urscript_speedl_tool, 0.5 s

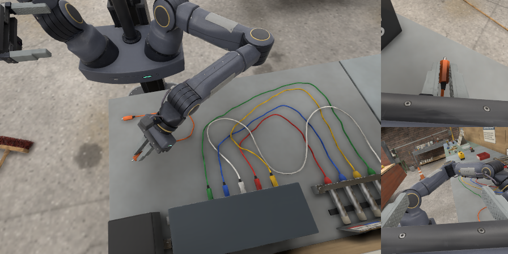R -351 300 384, 98 7 17, 15 22 -96, 110. L -167 551 154, -64 60 -48, -60 0 80, 14. Camera 1495, -2 91 40, 100 2 0

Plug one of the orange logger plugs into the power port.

speedl(in_tool([0.000, 0.000, 0.000, 0.00, 0.00, 0.00]), a=5) # right
rq_move(0) # right
speedl(in_tool([-0.011, -0.077, -0.013, 0.57, 0.00, -0.43]), a=5) # left
rq_move(255) # left
